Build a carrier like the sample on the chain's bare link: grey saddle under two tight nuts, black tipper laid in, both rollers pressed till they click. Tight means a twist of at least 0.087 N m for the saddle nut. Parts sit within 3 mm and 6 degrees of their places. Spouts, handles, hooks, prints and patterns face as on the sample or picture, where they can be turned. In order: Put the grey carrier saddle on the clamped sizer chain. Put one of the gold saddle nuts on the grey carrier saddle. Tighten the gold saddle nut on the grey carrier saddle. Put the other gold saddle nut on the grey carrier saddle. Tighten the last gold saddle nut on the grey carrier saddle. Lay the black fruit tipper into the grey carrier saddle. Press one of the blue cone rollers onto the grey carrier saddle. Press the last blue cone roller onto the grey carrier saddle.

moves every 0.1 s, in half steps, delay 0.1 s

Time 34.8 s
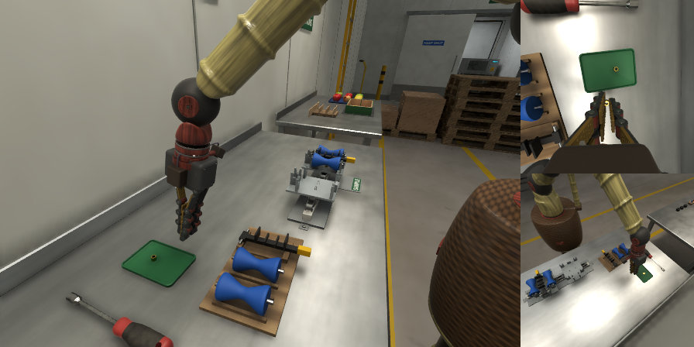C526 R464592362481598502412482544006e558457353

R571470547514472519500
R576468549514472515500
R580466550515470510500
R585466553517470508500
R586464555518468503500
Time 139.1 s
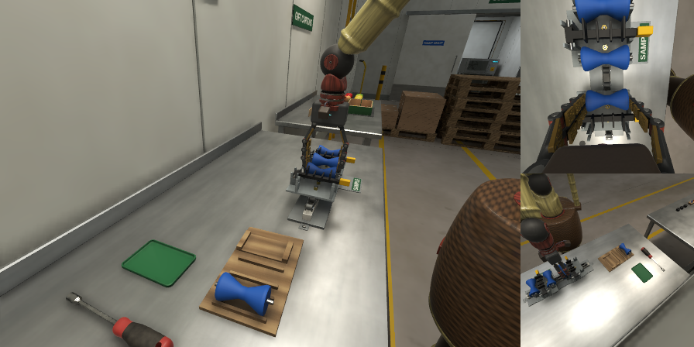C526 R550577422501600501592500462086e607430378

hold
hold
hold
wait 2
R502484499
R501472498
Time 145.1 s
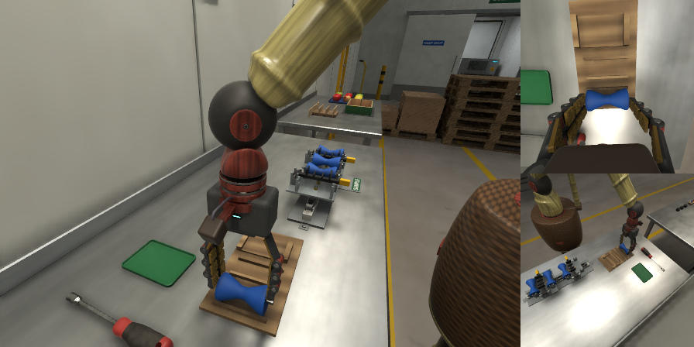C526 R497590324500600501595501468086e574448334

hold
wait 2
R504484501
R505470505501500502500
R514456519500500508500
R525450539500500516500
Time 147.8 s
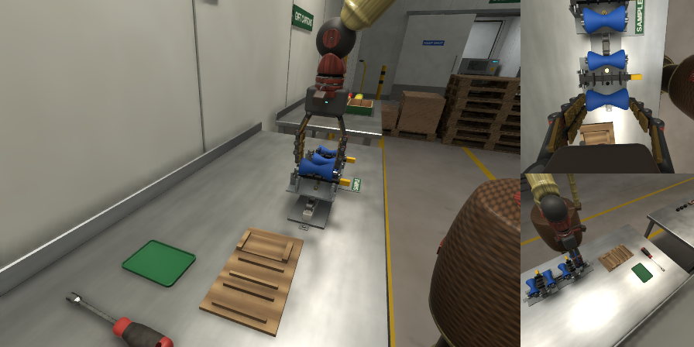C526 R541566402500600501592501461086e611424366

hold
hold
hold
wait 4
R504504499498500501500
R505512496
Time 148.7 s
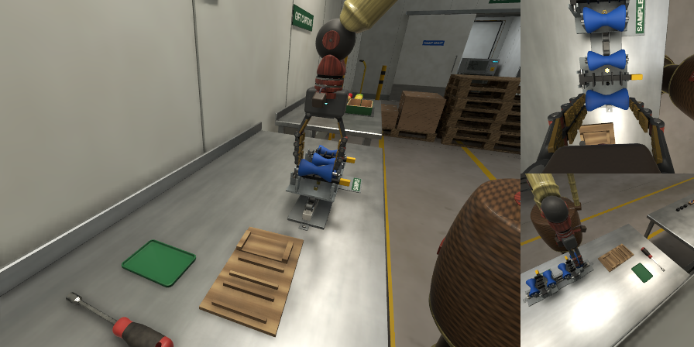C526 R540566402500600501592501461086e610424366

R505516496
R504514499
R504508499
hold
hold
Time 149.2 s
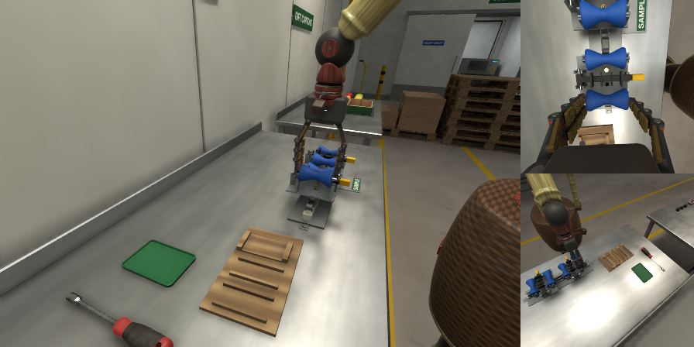C526 R541570402500600500592501461086e608426367

hold
R502502499
R502510499
R502518501
R504522501
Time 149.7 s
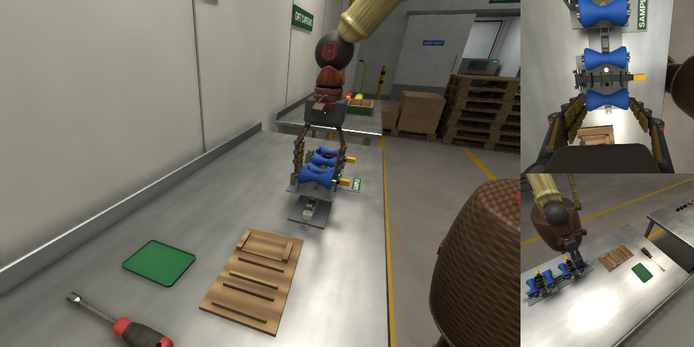C526 R541572402500600500592501461086e607426368

R504522499
R504520499
R502520499
R504520499
R504524499
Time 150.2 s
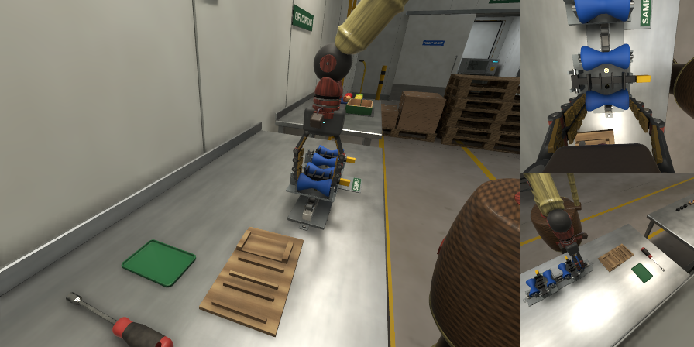C526 R541577402500600500592501461086e604429369

R504530499
R504532499
hold
hold
hold
R504520499
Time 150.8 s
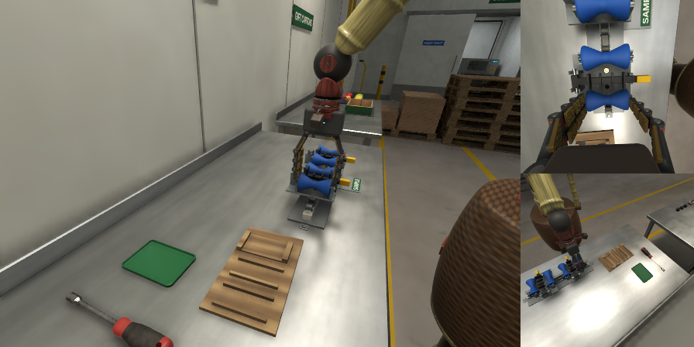C526 R541577402500600500592501461086e603430370

R504510499
R504502499
R504496499
R504494499
hold
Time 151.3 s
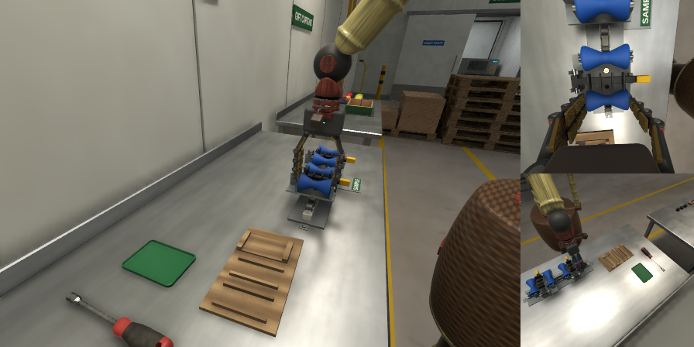C526 R541577402500600500592500461086e604429369

hold
hold
R502498499500500500510
hold
hold
hold
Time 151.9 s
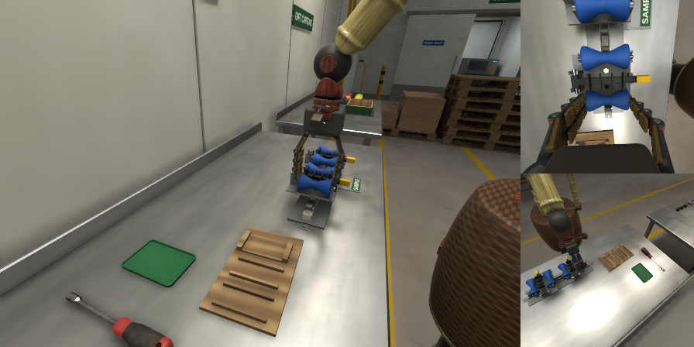C526 R541577402500600500592501461086e604429369

hold
hold
hold
hold
hold
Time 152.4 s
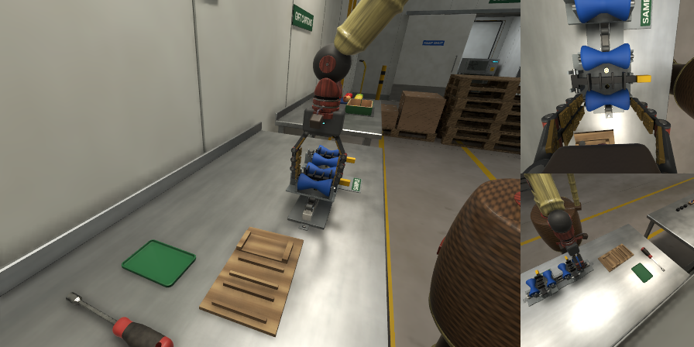C526 R541577402500600500592500461096e604429369

hold
R504486499
R504474499
R504452499501500504500
R504436501502500508524
R501422502509500516500
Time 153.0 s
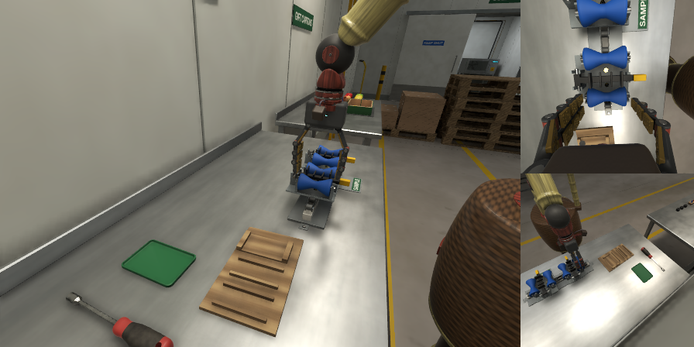C526 R541571402498600501592502461096e607427368

R501422502513500523500
R500424500514500529500
R502430501514500529500
R501438502513500525500
R501446502512500522500
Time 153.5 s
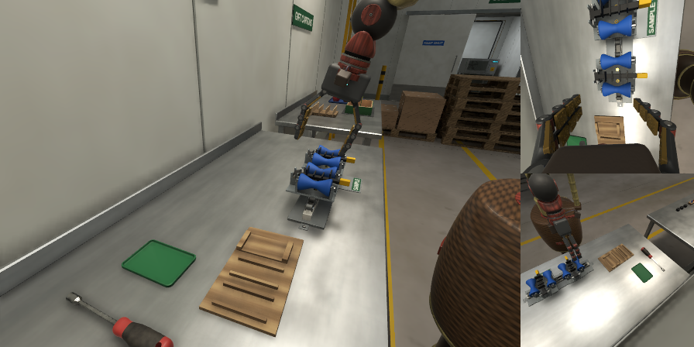C526 R541552402475596512589528463108e628417357

R501462502509500516500
R502476501505500511500
R502488501
hold
R502496499
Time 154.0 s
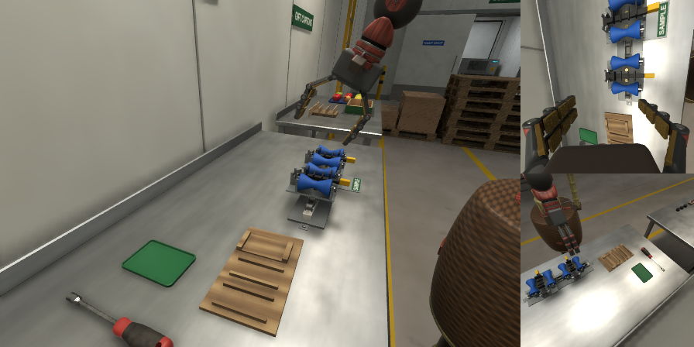C526 R540545402465592518585539465120e638415352

hold
hold
hold
hold
hold
hold
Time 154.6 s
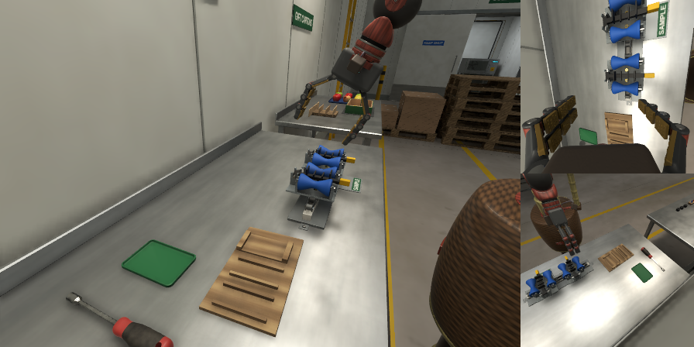C526 R540545402465592518585539465120e638415352

hold
hold
hold
hold
hold
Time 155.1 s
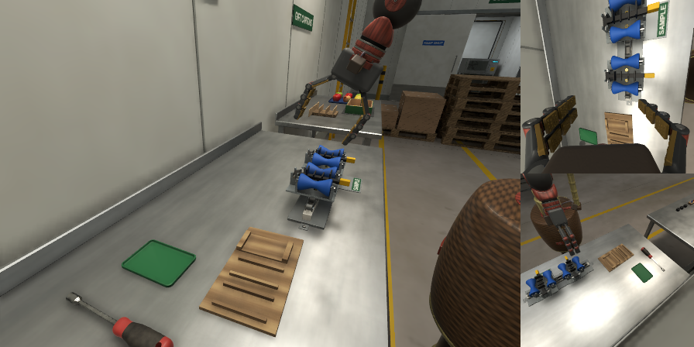C526 R540545402465592518585539465120e638415352

done
